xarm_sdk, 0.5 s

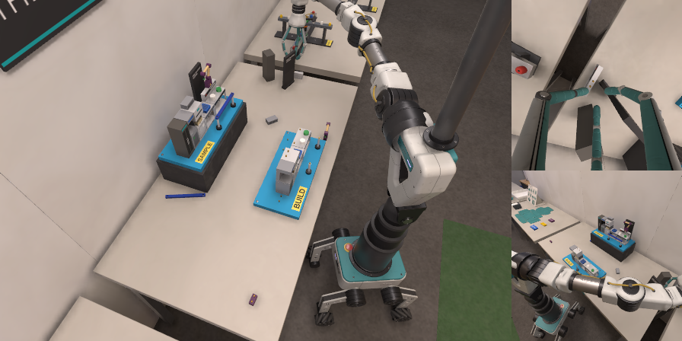R 299 -833 125, 6 18 -98, 36 91 19, 37, tips 0 -25 199, 21 12 200, -22 13 200. Base. Camera 523 585 1084, 0 -60 -80, -100 5 -3
arm.set_servo_cartesian([298.9, -833.2, 125.3, 169.2, -0.4, 158.6])
arm.set_gripper_position(182)
arm.move_thumb(0.0, -25.3, 199.5)
arm.move_index(21.3, 12.3, 199.9)
arm.move_middle(-22.0, 12.7, 199.6)
base.move(0.0, 0.0, 0.0)

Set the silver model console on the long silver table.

arm.set_servo_cartesian([298.7, -832.1, 74.6, 169.8, -0.4, 158.6])
arm.move_thumb(0.0, -25.0, 199.5)
arm.move_index(21.6, 12.4, 199.9)
arm.move_middle(-22.0, 12.2, 199.8)
base.move(-0.1, -0.1, 0.0)
